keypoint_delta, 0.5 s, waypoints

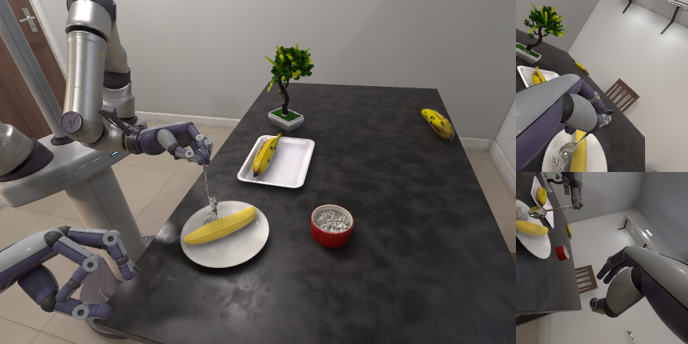R -211 338 221, 80 58 -17, 53 -54 65, 41, tips 16 23 136, 25 80 138, 5 80 138, -11 31 88. L -138 333 513, 67 23 -70, -73 7 -68, 0, tips 16 -45 136, 23 -57 138, 5 -58 137, -11 -28 70. Camera 523, -4 59 80, 100 6 0

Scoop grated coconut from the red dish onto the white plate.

R500500500502498503498502497t500499500i500499500r500500500 L480486458504524512503515510t504471486i498522489m500513493r500500500
